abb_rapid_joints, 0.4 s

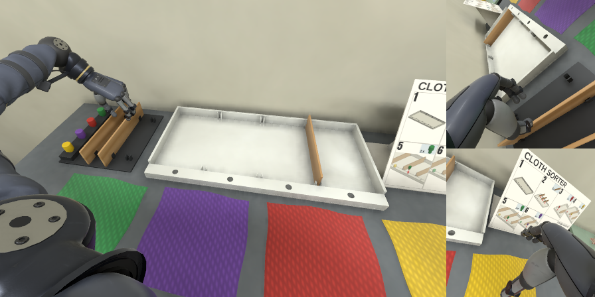R joints 64 53 -42 118 57 -98 48, 527 -246 189, 0 0 -100, 100 0 0, 96, tips 15 -12 123, 21 106 124, 4 106 125, -13 107 122, -28 104 102. L joints 62 89 -62 63 127 -86 -98, 413 618 105, 13 5 -99, -38 93 0, 36, tips 15 -22 124, 24 -73 125, 6 -73 125, -10 -40 66, -21 -39 59. Torso joints 592. Base. Head 32 46. Camera 118 43 518, 59 37 -72, 53 -85 0
T_ROB_R: MoveAbsJ [64.3,52.8,-42.4,118.4,57.1,-97.6,48.1], vmax, fine, tool0;
T_ROB_R: g_MoveTo 96.0;
T_ROB_R: Set_thumb [14.9,-12.0,123.1];
T_ROB_R: Set_index [21.1,105.6,124.2];
T_ROB_R: Set_middle [3.9,106.3,125.3];
T_ROB_R: Set_ring [-12.5,106.7,121.6];
T_ROB_R: Set_little [-28.1,104.4,102.2];
T_ROB_L: MoveAbsJ [61.6,89.3,-62.1,63.2,127.4,-85.7,-98.3], vmax, fine, tool0;
T_ROB_L: g_MoveTo 36.4;
T_ROB_L: Set_thumb [15.4,-21.6,124.1];
T_ROB_L: Set_index [23.6,-73.4,125.4];
T_ROB_L: Set_middle [6.0,-72.7,124.8];
T_ROB_L: Set_ring [-10.2,-40.0,65.8];
T_ROB_L: Set_little [-21.1,-39.1,59.4];
Set_torso [591.7];
Set_base [0.0,0.0,0.0];
Set_head [31.9,46.0];

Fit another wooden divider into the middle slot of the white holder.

T_ROB_L: MoveAbsJ [59.7,88.7,-63.2,59.0,128.7,-85.7,-102.7], vmax, fine, tool0;
T_ROB_L: g_MoveTo 22.4;
T_ROB_L: Set_thumb [15.2,-28.2,123.2];
T_ROB_L: Set_index [23.5,-68.9,125.0];
T_ROB_L: Set_middle [6.0,-68.4,124.4];
T_ROB_L: Set_ring [-9.9,-40.6,64.4];
T_ROB_L: Set_little [-21.4,-39.4,59.2];
Set_head [31.8,45.9];
